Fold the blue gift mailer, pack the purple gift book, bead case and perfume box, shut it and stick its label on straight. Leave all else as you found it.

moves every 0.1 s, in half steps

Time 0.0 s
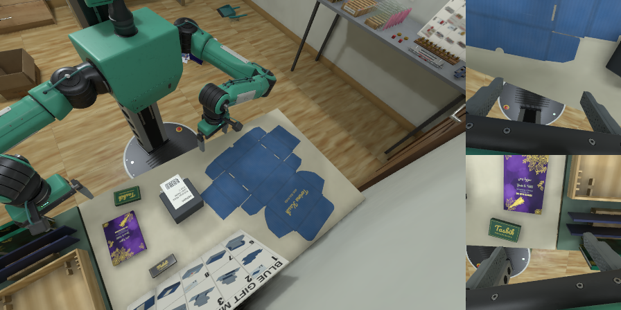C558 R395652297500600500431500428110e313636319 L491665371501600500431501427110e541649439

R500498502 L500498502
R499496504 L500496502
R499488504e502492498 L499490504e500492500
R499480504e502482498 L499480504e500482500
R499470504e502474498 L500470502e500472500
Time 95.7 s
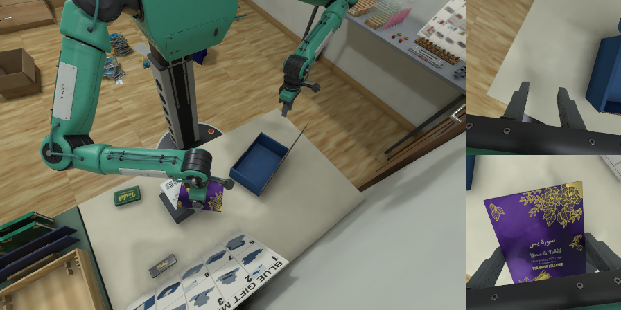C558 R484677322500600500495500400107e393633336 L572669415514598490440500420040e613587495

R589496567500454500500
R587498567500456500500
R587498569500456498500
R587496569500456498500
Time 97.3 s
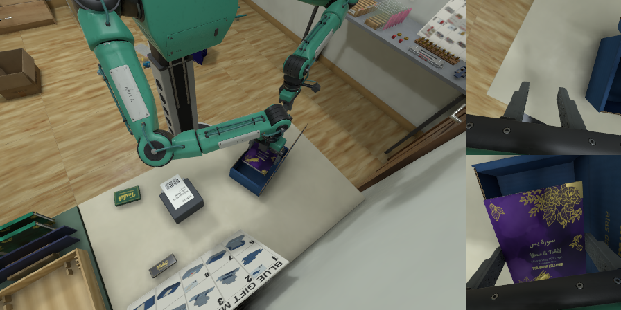C558 R541676363500600500580499441107e450633342 L572669415514598489440500420040e613587495

R500530500
R498562500
R496574499
R498570500
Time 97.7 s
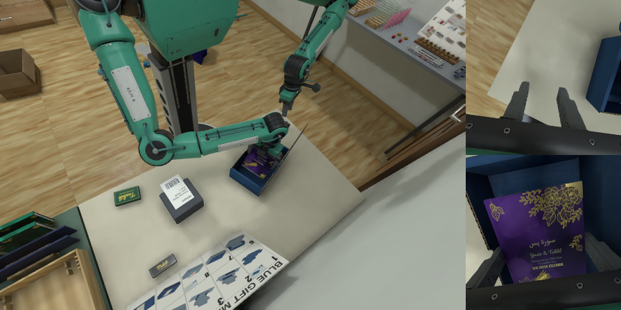C558 R541687363500600500580500441107e449636344 L572669415514598489440500420040e613587495

R498562500
R498554502
R498540500
R498524500
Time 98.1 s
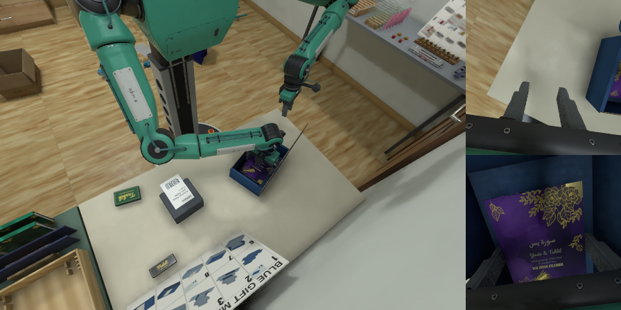C558 R541700363500600500580500441107e449640347 L572669415514598489440500420040e613587495

R496510499
hold
hold
R498500500500500500514
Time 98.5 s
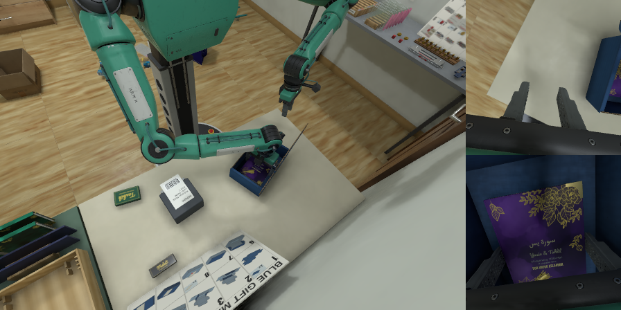C558 R541701363500600500580500441107e449640348 L572669415514598489440500420040e613587495

hold
R498496502
R498480502
R498458500
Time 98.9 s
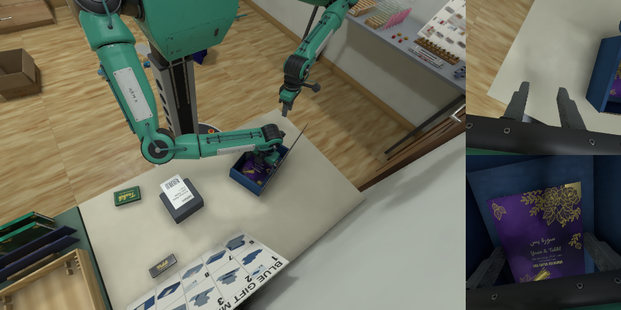C558 R541700363500600500580500441110e449640347 L572669415514598489440500420040e613587495

R496426499
R494402499
R477402495500502498500
R453424489502504498500
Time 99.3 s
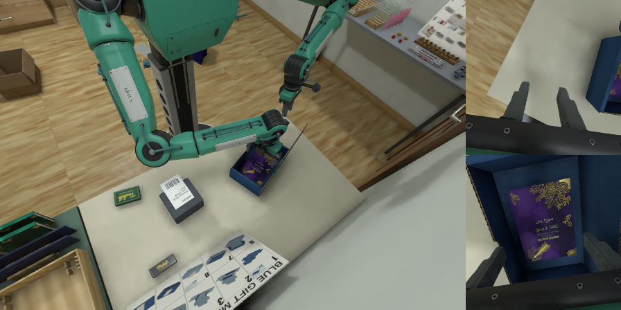C558 R539682362501600500580499440110e448635342 L572669415514598489440500420040e613587495

R424456479502508498500
R401484472502512498500
R391498470504514499500
R389500470505514497500
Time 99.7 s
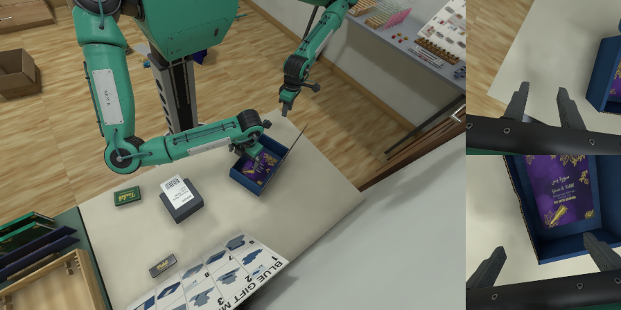C558 R520676357503600501575499434110e429636337 L572669415514598489440500420040e613587495

R389500470503514496500
R391500470502514498500
R393500471504514499500
R393498471505514497500
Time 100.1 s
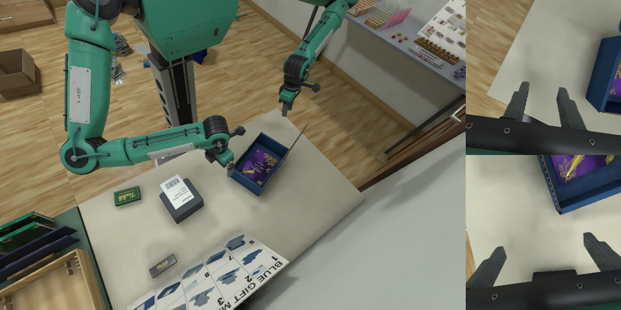C558 R494676350506600504566499425110e403634335 L572669415514598489440500420040e613587495

R391498470503514496500
R393498471503514496500 L498498502
R395500473503514496500
R393500471502514498500
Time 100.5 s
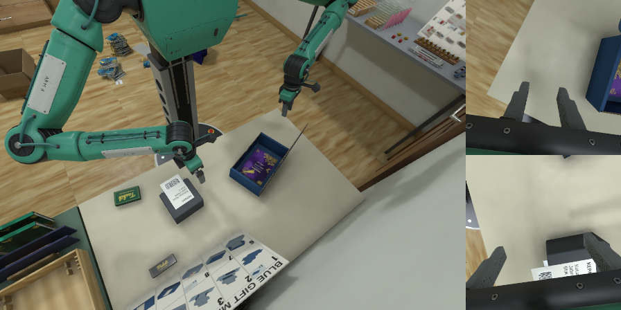C558 R471676343510599504558498418110e375625337 L572669415514598489440500420040e613587495

R393498471504514499500
R395498471505514497500
R393498471503514496500
R395498471503514496500
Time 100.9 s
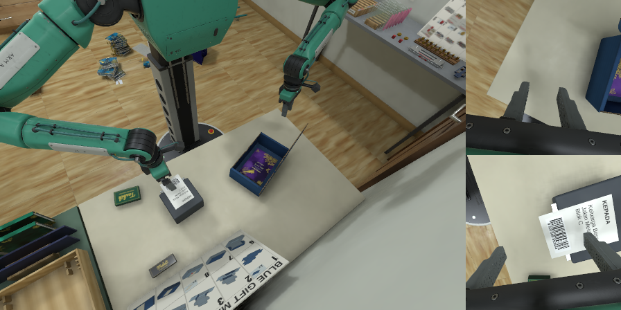C558 R447676337513599506549499413110e352605341 L572669415514598489440500420040e613587495

R395498471503514496500
R393498471503514496500
R393498471503514496500
R397500471503514496500
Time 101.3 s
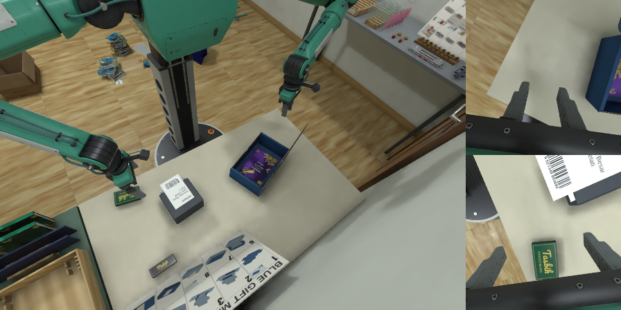C558 R424676330516598506539499408110e338577346 L571669415514598489440500420040e613587495

R403512474502512498500
R417530476502510498500
R446556484502508498500
R479572495
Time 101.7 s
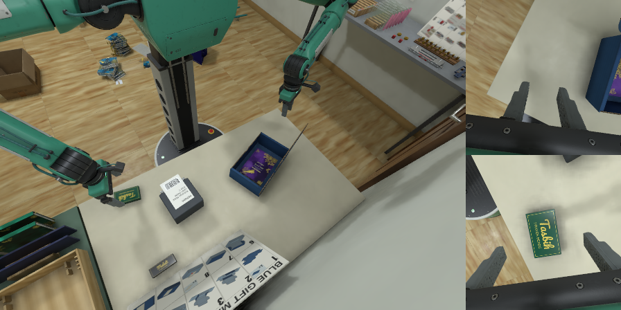C558 R409683326518598506533500406110e336564347 L572669415514598489440500420040e613587495

R496552501
R500516502
hold
hold
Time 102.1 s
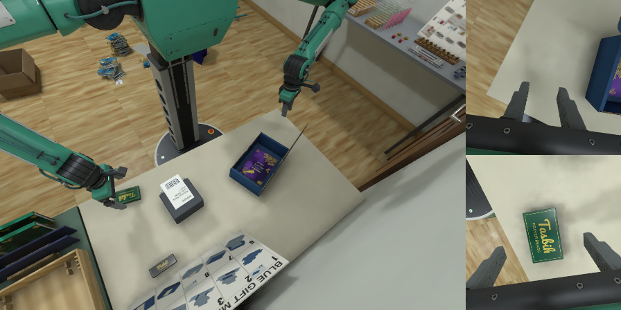C558 R409690326518598507533500406110e337570347 L572669415514598489440500420040e613587495

hold
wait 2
R500496502
hold
hold
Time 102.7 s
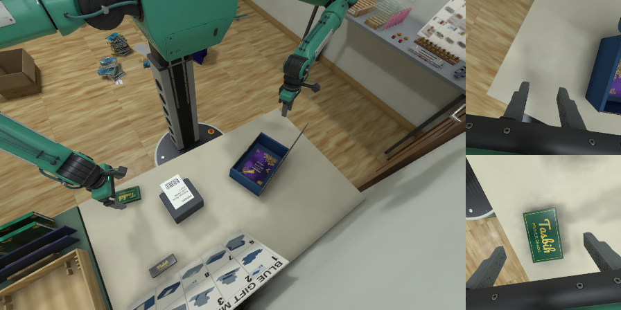C558 R409689326518598506533500406110e337570347 L572669415514598490440500420040e613587495

hold
R501520504500500500476
R505542505
R505548505
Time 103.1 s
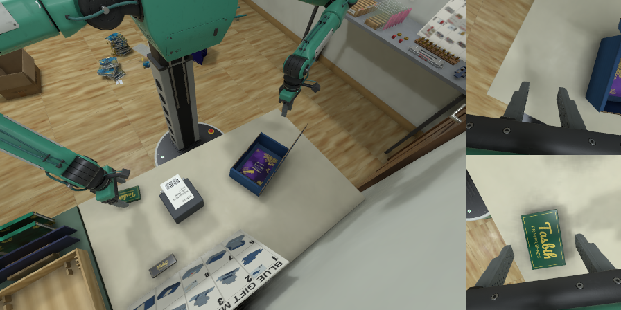C558 R410695327518598507533500406086e337575347 L572669415514598490440500420040e613587495

R504540503
R500532502
R500522502
hold
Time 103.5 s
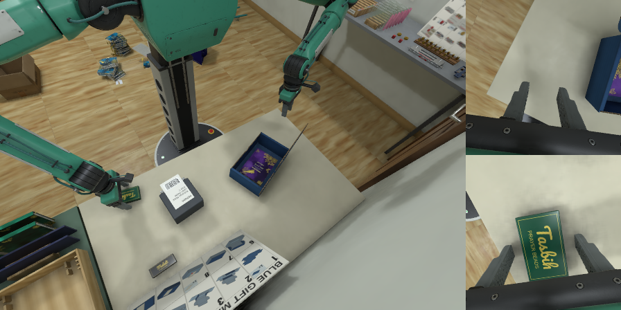C558 R410702327518598507533500406086e338582347 L572669415514598489440500420040e613587495

R500502502
R500500502
hold
R500500502500500500460
R500500502500500500460
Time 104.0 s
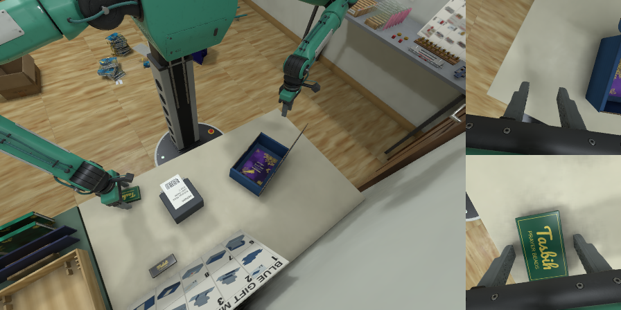C558 R410702327518598507533500406072e338582347 L572669415514598490440500420040e613587495

R500500502500500500461
hold
hold
hold
R499500504
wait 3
R499496504
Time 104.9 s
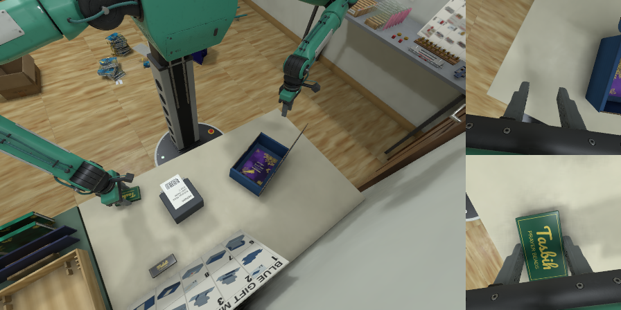C558 R410702326518598506533500406053e338582347 L572669415514598490440500420040e613587495

R499480504
R500456502
R502424502
R505404505500502500500
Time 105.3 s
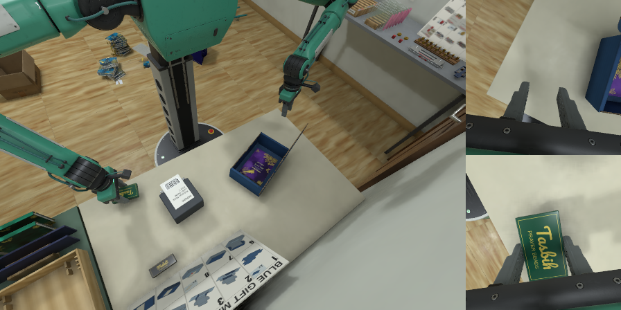C558 R410693327518598506533500406053e337574347 L571669415514598490440500420040e613587495

R529406510500508500500
R558426516500512500500
R582456520500516500500
R596480522500520498500
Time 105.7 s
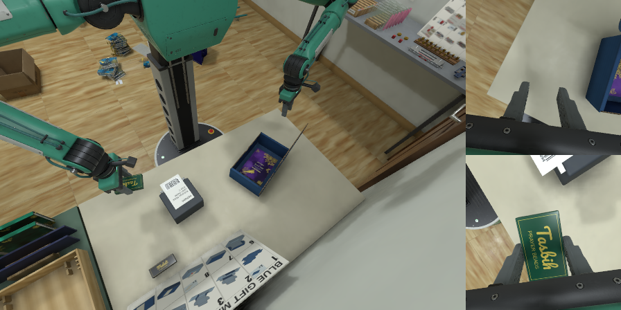C558 R419677329518598505526500404053e337570347 L572669415514598489440500420040e613587495

R602492525500522498500
R602496525500524500500e539620483
R602496525500524500500e555620482
R604496525500522500500
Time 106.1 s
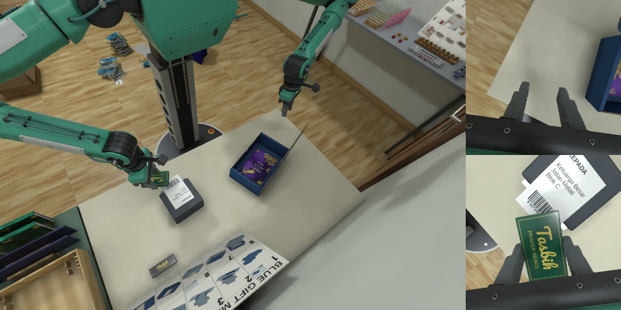C558 R444676333519598501507500400053e345595343 L571669415514598490440500420040e613587495

R604496525500522500500
R602496523500522500500
R602496525500522500500
R602498525498522500500
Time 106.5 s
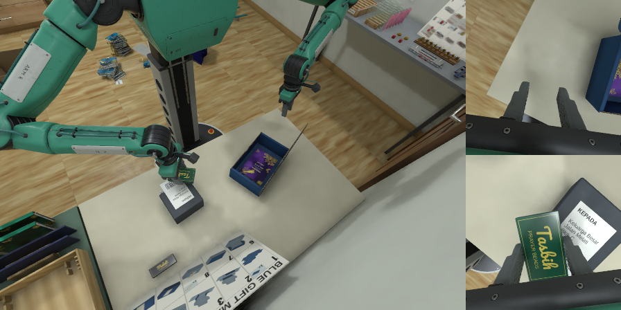C558 R466675338519598499490501401053e363619340 L572669415514598490440500420040e613587495

R602496525498524498500
R602496525500524498500
R602496525500522500500
R600496522500522500500
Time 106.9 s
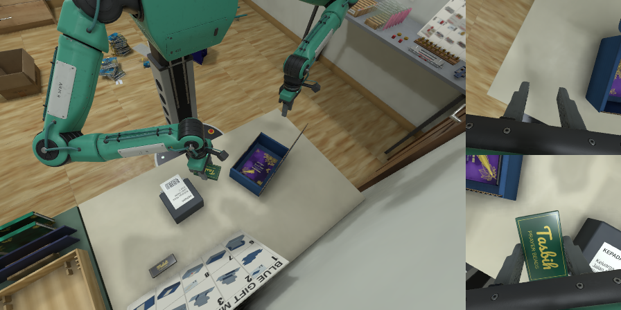C558 R486675342519598495474500403053e387635340 L572669415514598490440500420040e613587495

R602496523500522500500
R602496525500522500500
R600494524498522498500
R600496524500524498500
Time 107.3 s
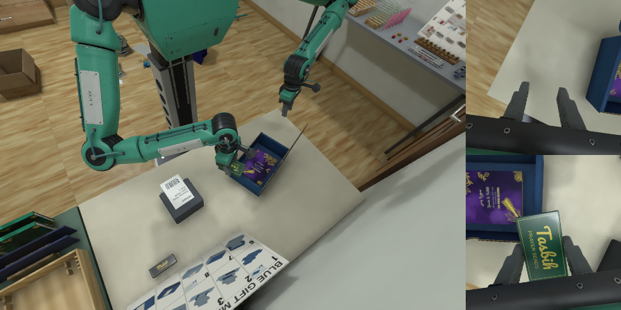C558 R512675347517598492456500410053e412643343 L572669415514598490440500420040e613587495

R600496524500524500500
R596500522500522500500
R574524517498516498500
R547548511498510498500
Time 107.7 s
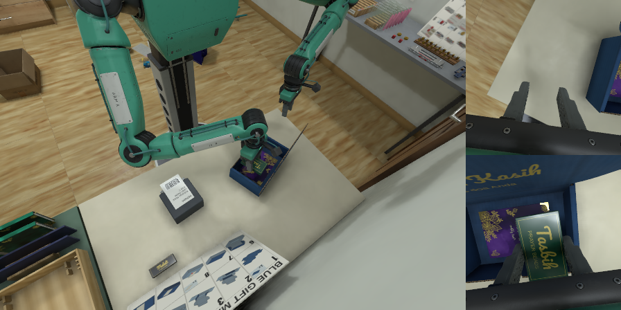C558 R532677352515598489443500418053e434646348 L572669415514598489440500420040e613587495

R518564505
R502568500500502498500e492510511
R496564499
R496556499
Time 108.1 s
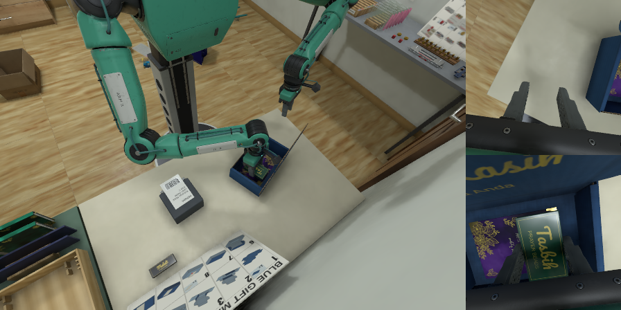C558 R535691352515598488441500420053e434648352 L572669415514598489440500420040e613587495

R496540501
R498524500
R498510500
hold
